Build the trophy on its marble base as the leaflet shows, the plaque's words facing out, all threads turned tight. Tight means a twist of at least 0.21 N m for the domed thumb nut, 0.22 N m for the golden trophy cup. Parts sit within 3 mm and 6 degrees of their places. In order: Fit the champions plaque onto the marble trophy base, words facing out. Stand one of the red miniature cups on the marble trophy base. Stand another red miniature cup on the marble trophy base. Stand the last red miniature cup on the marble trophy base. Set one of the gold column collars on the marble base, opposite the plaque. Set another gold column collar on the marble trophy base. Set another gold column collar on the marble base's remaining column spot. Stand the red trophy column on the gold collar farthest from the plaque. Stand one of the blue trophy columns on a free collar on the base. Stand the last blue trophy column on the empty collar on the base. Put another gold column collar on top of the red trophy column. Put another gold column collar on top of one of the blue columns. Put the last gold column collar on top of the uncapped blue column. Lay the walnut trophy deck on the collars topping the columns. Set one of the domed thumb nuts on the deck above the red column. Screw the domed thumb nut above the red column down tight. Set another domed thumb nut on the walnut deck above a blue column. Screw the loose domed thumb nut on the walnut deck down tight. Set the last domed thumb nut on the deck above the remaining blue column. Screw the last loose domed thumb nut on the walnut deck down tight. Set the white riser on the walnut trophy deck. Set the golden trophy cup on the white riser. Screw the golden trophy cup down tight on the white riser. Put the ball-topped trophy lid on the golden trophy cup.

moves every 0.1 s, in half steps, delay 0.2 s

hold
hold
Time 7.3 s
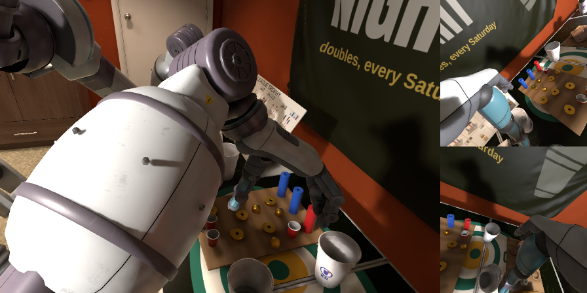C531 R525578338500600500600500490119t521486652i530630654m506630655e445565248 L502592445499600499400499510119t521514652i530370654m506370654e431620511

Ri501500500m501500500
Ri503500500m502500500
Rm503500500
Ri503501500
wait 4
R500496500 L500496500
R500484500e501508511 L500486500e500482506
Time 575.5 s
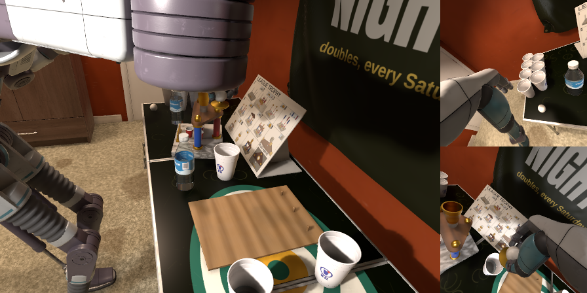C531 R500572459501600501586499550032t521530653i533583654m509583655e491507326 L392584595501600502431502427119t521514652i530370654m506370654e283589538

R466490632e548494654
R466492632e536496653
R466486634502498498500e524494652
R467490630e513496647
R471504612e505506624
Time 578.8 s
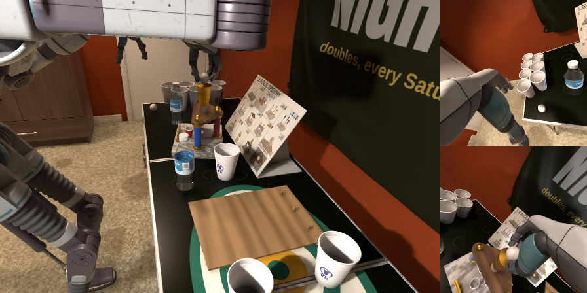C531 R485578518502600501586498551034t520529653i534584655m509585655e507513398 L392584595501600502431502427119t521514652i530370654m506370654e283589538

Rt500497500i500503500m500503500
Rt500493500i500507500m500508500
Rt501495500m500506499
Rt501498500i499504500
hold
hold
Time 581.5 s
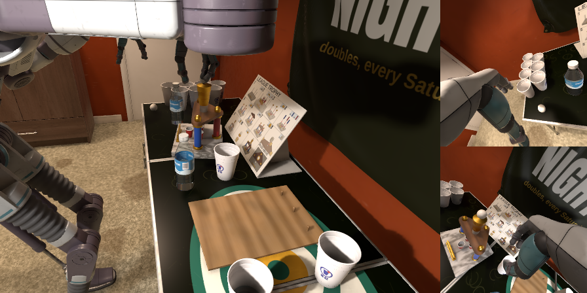C531 R480563468501600501586499551047t521524653i533591655m509592654e500503347 L392584595501600502431502427119t521514652i530370654m506370654e283589538

hold
hold
hold
hold
hold
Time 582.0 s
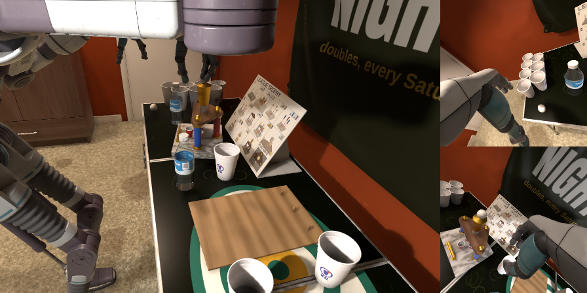C531 R480563468501600501586499551047t521524653i533591655m509592654e500503347 L392584595501600502431502427119t521514652i530370654m506370654e283589538

hold
hold
hold
hold
hold
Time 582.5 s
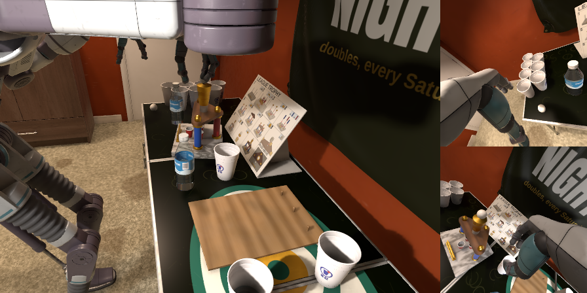C531 R480563468501600501586499551047t521524653i533591655m509592654e500503347 L392584595501600502431502427119t521514652i530370654m506370654e283589538

done
